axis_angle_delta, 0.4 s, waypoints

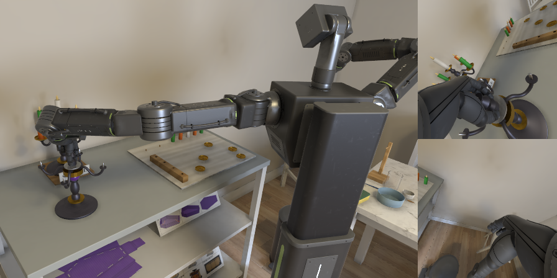R 483 -299 1184, 0 0 -100, 100 0 0, 81, tips 13 -10 103, 18 89 104, 3 90 105, -11 90 102, -24 88 86. L 189 763 1006, 0 0 -100, -99 12 0, 22, tips 17 -22 105, 21 -56 106, 6 -56 105, -8 -33 49, -18 -34 44. Base. Camera -802 595 1543, 87 -25 -42, -24 -97 9

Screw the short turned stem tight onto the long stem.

right position: -0.2 -0.1 0.1; rotation: 0.96 -0.26 -0.10 0.1
left position: -0.1 0.0 0.1; rotation: 0.00 0.01 1.00 43.0; gripper: 3.0; thumb: -0.1 0.4 0.0; index: 0.0 -0.4 0.0; middle: 0.0 -0.4 0.0; ring: 0.0 0.0 0.0; little: 0.0 0.1 0.0
base: 0.0 0.0 0.0
